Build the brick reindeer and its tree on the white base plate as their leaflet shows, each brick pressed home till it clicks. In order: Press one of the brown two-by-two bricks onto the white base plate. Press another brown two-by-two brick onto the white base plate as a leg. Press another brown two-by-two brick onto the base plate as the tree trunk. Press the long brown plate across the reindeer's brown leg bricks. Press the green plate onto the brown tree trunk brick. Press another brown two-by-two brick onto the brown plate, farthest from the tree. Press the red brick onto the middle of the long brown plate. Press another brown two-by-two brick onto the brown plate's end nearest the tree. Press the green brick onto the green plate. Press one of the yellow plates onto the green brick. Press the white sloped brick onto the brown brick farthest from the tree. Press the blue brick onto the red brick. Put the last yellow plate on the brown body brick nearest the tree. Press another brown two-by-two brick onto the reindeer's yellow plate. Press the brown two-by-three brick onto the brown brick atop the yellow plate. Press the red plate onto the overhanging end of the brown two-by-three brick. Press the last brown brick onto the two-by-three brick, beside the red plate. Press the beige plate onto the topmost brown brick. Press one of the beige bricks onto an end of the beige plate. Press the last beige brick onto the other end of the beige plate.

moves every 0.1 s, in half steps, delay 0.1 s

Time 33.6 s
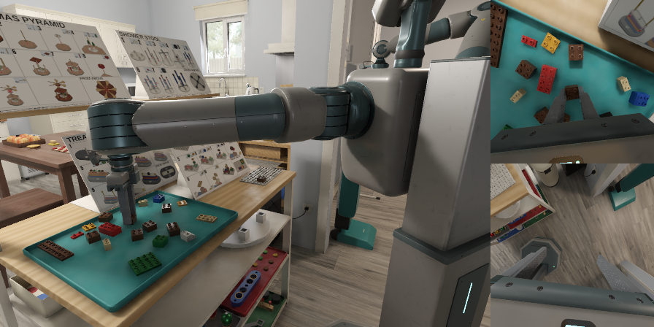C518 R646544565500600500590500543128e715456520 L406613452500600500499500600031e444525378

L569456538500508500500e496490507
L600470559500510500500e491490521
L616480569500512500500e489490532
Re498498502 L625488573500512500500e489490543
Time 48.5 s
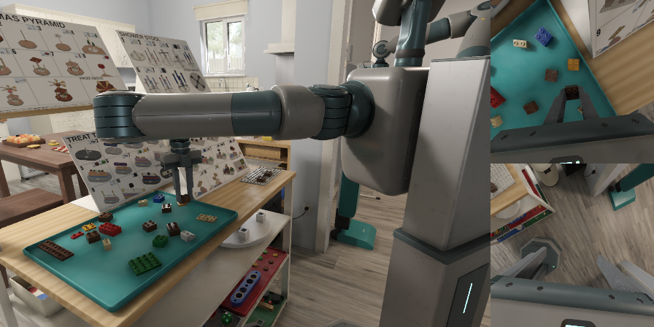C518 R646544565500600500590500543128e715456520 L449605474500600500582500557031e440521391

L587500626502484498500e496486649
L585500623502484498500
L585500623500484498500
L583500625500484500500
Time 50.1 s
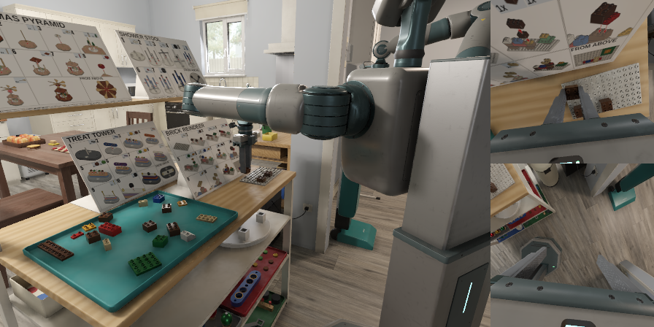C518 R646545566500600500590500543128e715456520 L502607555500600499556501583031e466520481

L579500618504486501500
L571502606502486500500
L560506591502490500500
L543514567502492500500
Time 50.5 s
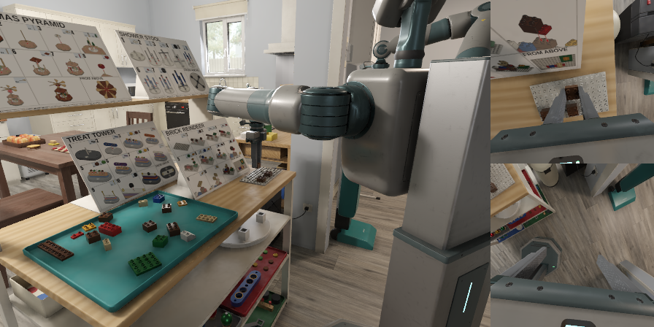C518 R646545566500600500590500543128e716456519 L515607575500600499549501587031e483523497

L524526538
L511526517
L502518502
hold
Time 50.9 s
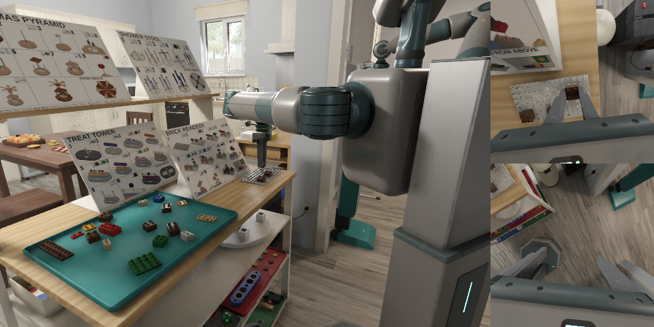C518 R646545566500600500590500543128e715456519 L521611584500600499546501589031e494527504

hold
hold
L498498498
hold
L498502498
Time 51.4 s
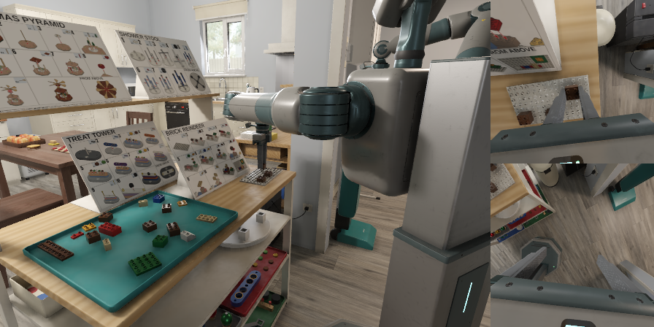C518 R646544566500600500590500543128e716456519 L521612584500600500546500589031e494528504

L499504496
L499506496
L499506496
L498506498
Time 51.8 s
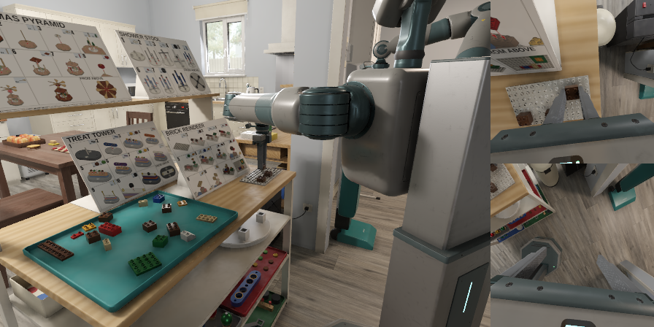C518 R646544566500600500590500543128e716456519 L521613584500600500546500589031e494528504

L498508498
L500512498
L500516498e511506505
L500522498
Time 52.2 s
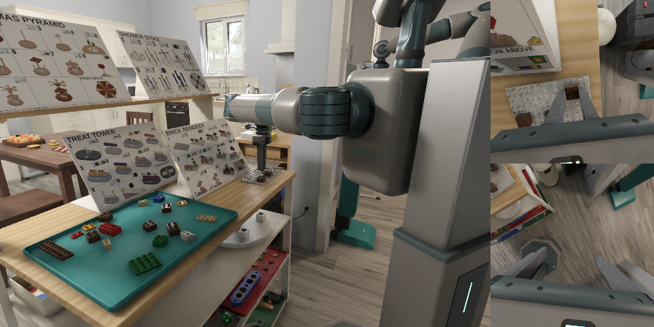C518 R646544565500600500590500543128e715456520 L521614584500600500546500589031e495529504

L500526498
hold
hold
L501508496
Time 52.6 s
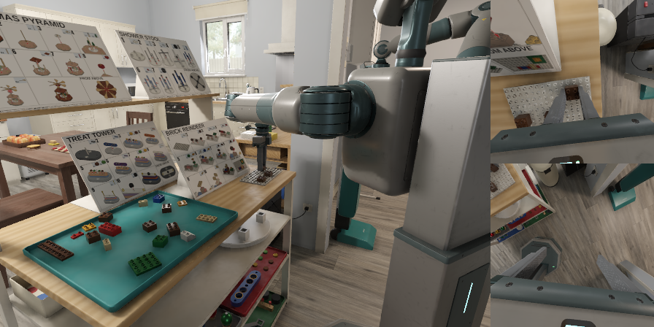C518 R647544565500600500590500543128e715456520 L520615584500600500546500589031e495529505

L501498496
L501494496
L500492498
hold
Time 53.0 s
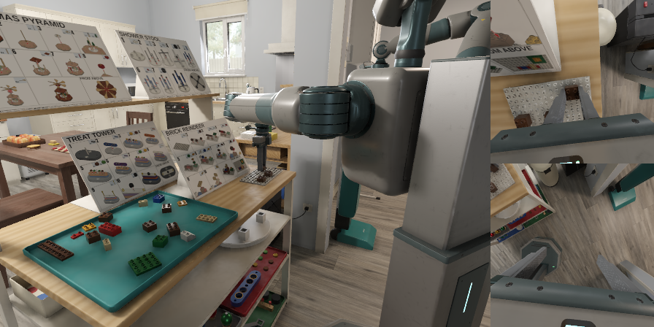C518 R646545566500600499590500543128e715456520 L521615584500600500546500589031e495529504

hold
L499494496500498500500
L499496496
hold
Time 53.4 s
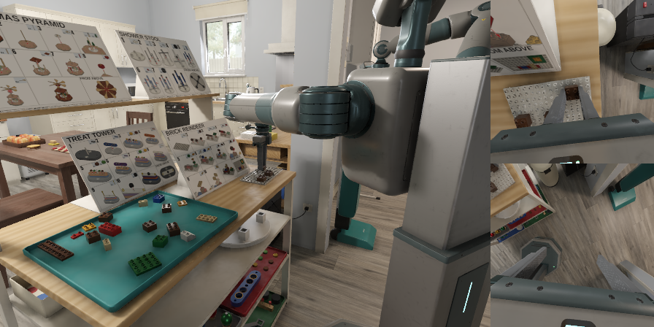C518 R646544566500600500590500543128e716456520 L521614584500600500546500589031e495528504

hold
L501498496500500500513
hold
hold
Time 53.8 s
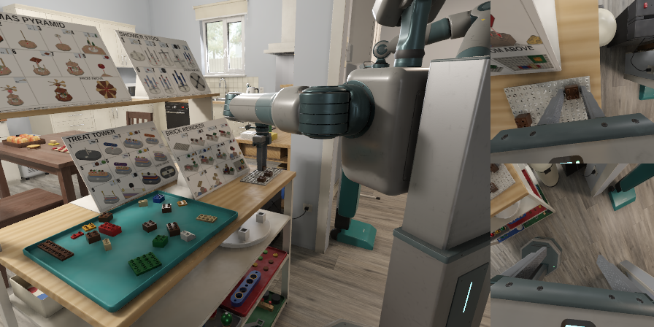C518 R646544566500600500590500543128e716456520 L521614584500600500545500589044e495528504

L498498498
L498486498
L498464498
L488448479
L469450446
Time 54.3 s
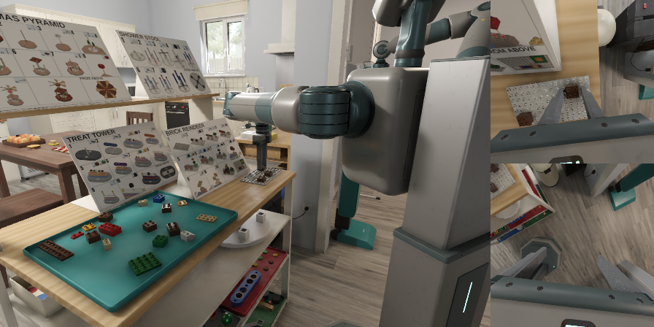C518 R646545566500600500590500543128e716456520 L521611584500600500545500589044e494527504

L448466413
Re495500505 L432480389500502498500e389472420
L425490377
L422494370
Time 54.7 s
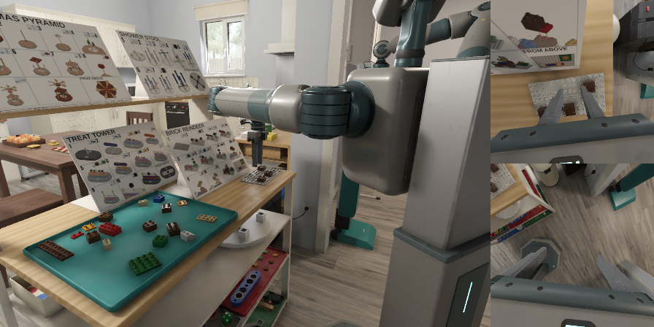C518 R646544565500600500590500543128e715456520 L511606569499600501546499589044e477521492

L424496369
L424498369
L422498370e413490391
L420498370e419490384
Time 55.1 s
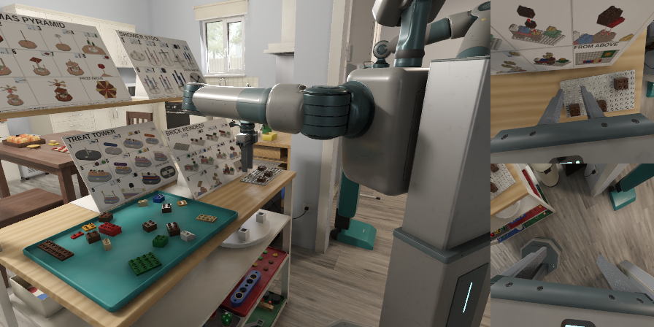C518 R646544566500600500590500543128e716456520 L501606551500600501546499589044e464519479

L420498370e426490381
L423498368498502500500e434496381
L422496370e438496372
L423498368e446500371
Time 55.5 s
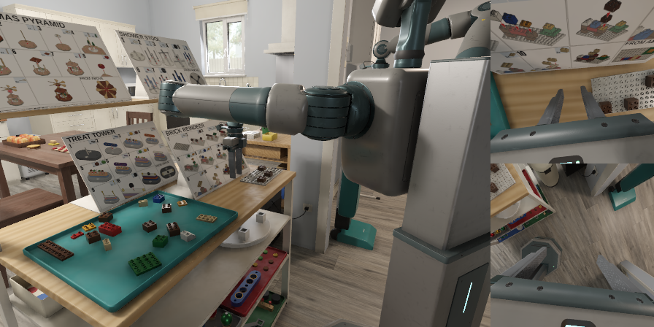C518 R646544566500600500590500543128e716456519 L488605531500600501547499588044e451518459

L424498371e453502369
L424498371
L422498372
L420500372
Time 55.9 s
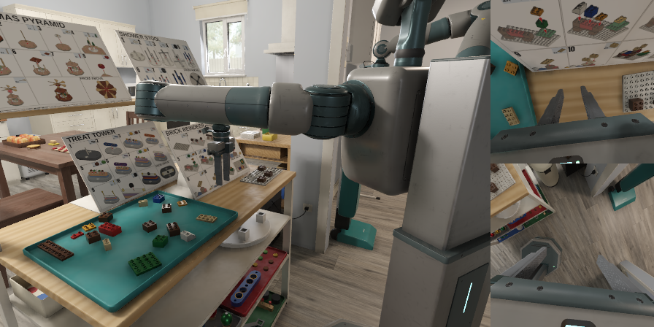C518 R646544565500600500590500543128e715456520 L476605510500600501547499588044e442517437

L416498377
L414498379498502500500
L409496384
L404498389
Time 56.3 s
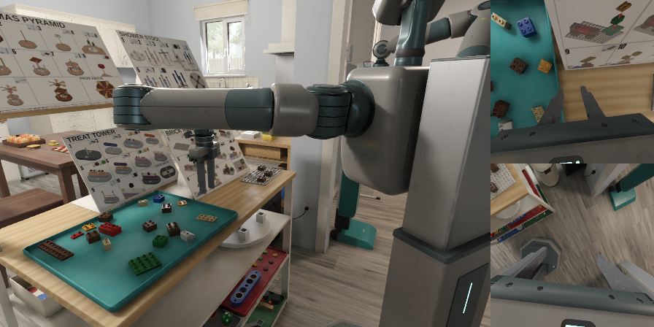C518 R646544565500600500590500543128e715456520 L462605491500600501547499588044e439519413

L399498392
L394498397
L391498400
L388498404
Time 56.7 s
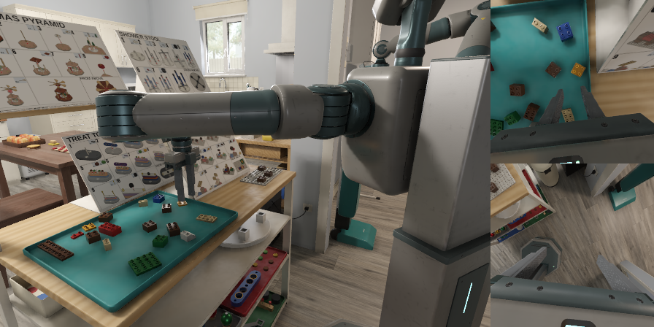C518 R646544565500600500590500543128e715456520 L444605472501600501548499588044e441522388

L388498404500502502500
L386498405
L386498405
L386498405
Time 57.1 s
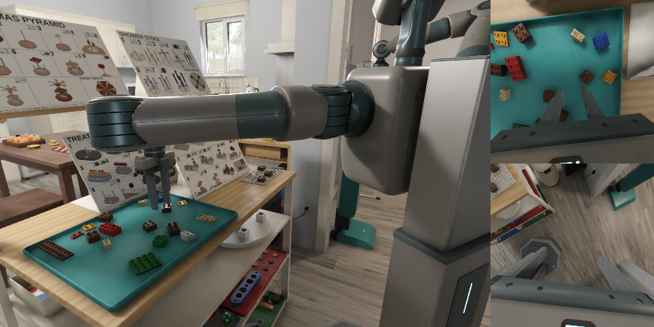C518 R646544565500600500590500543128e715456520 L425605457501600501549499587044e445523375

L386498405
L386498405e514508466
L388498406e509508475
L386498405e508508483
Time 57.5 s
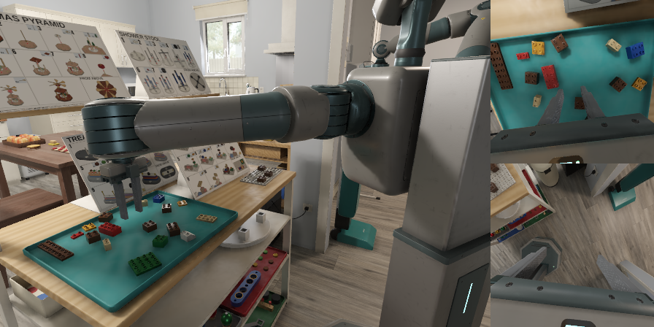C518 R646544565500600500590500543128e715456520 L409605443501600501549499587044e447523369

L387496408500502502500e504504493
L387496408e499502504
L389496410
L392496413
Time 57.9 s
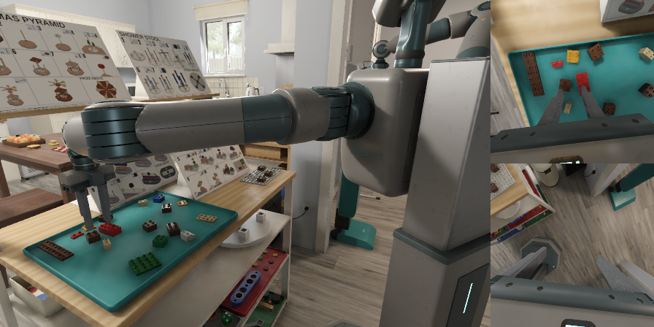C518 R646544565500600500590500543128e715456520 L391605428501600501549499587044e448524367

L403498421
L415498432
L435504449
L458514466
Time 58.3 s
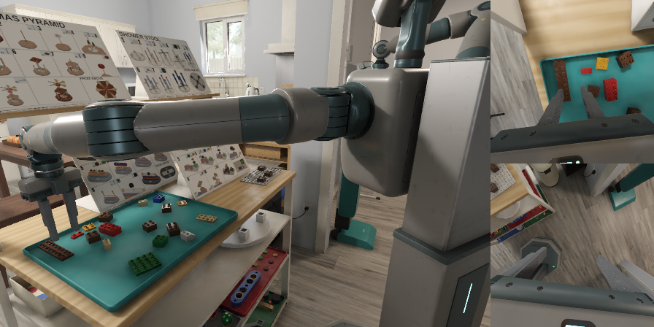C518 R646544565500600500590500543128e715456520 L375605416501600501549499587044e446524371

L479518483
hold
hold
L500498498500500502500
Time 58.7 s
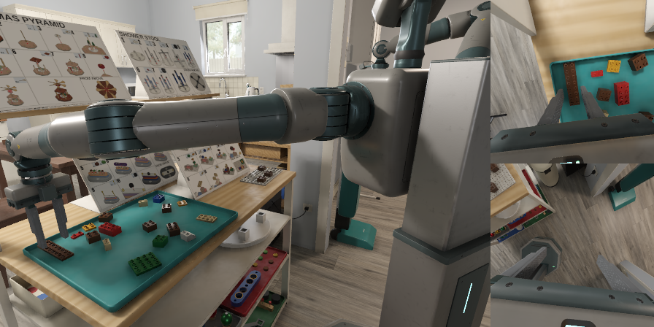C518 R646544565500600500590500543128e715456520 L371608413501600500550499587044e445525374

hold
hold
L502508500
L503520503
L503532503500502500500
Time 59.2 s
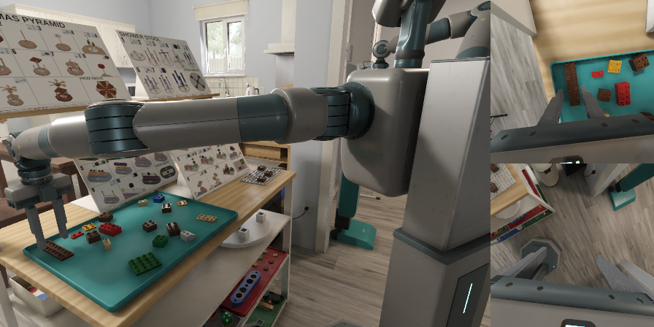C518 R646544565500600500590500543128e715456520 L371609413500600500550500587044e445525374

L504536501
L502532500
L502524498
hold
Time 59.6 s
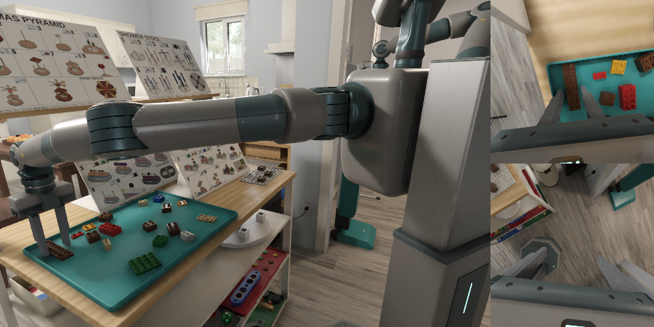C518 R646544565500600500590500543128e715456520 L371615413500600500550500586044e445526375

L502504498
hold
hold
hold
L502496498500500500460
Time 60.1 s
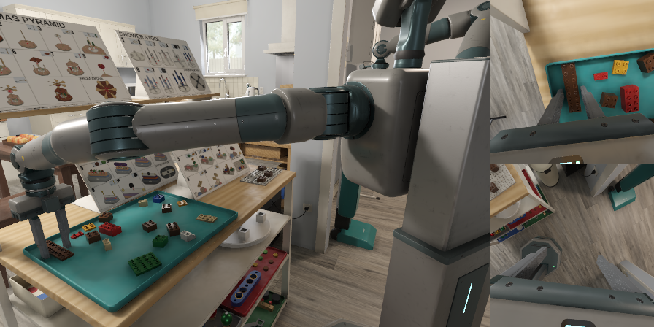C518 R646544565500600500590500543128e715456520 L371616413500600500550500586044e444526376

L502496498500500500460
L502496498500500500469
hold
L502484500
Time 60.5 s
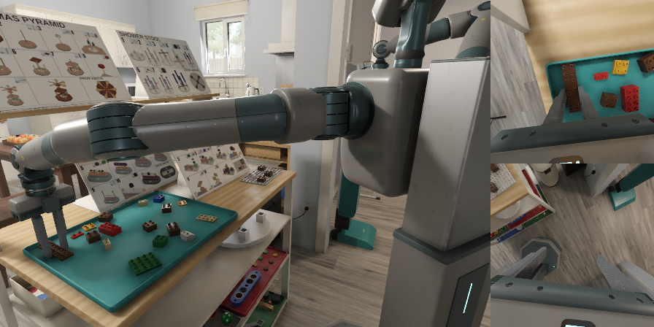C518 R646544565500600500590500543128e715456520 L371616413500600500550500586031e444526376

L502460500
L519442508500502502500
L546436524500508500500
L578448544500516500500
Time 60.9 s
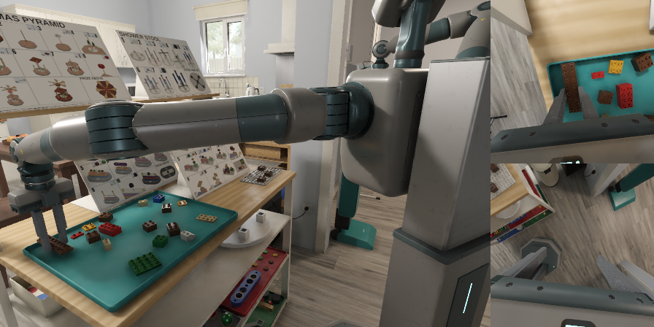C518 R646544565500600500590500543128e715456520 L372610414500600500551500586031e445525374

L605466562500524500500
L621482574500528500500
L630492578500530498500
L632496578500532498500
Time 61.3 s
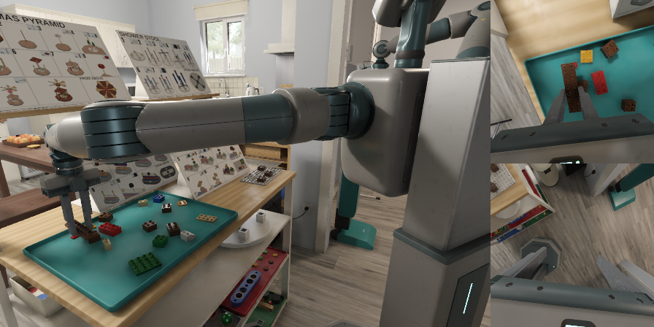C518 R646544565500600500590500543128e715456520 L387605424499600500561501579031e448524366

L634498579501532496500
L634498579500532498500
L636496579500532498500
L636498579500534498500
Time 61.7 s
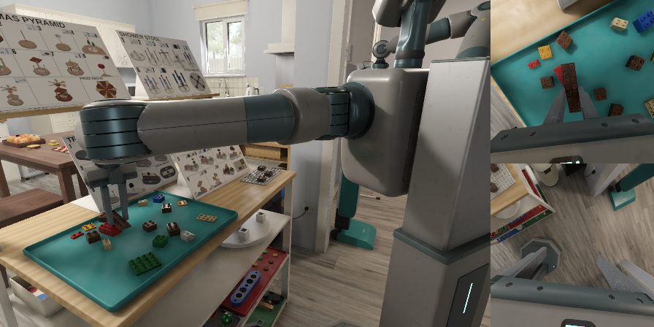C518 R646544565500600500590500543128e715456520 L408605436499600500574501567031e450524363

L636496581501534496500
L634498581501532496500
L634498581500532498500
L634498581500532498500
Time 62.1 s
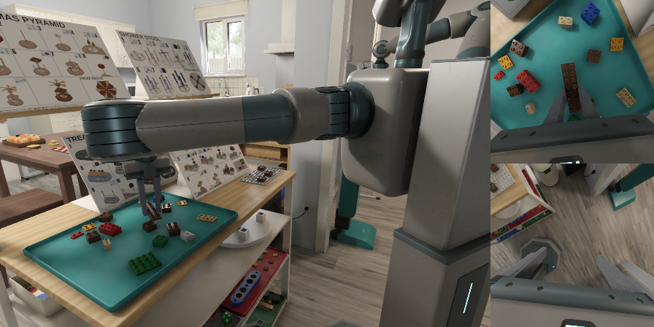C518 R646544565500600500590500543128e715456520 L429605449499600500585501553031e448524366

L631498582500532498500
Re498500502 L629498586500532498500e470500592
L625498591500532498500
L620496598500534498500
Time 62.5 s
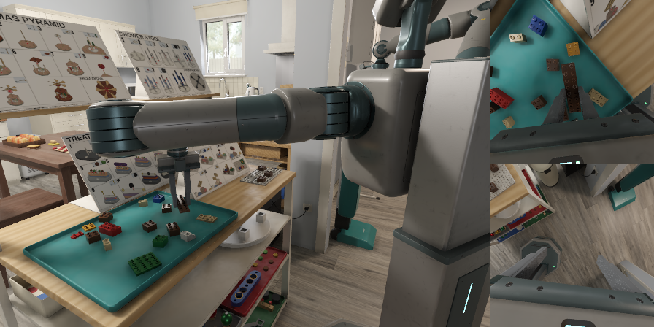C518 R646544565500600500590500543128e715456520 L452605464499600500593500536031e443525381

L618496604500534500500
L610496606500532500500
L605496611500532498500
L599496616500532498500e496498659
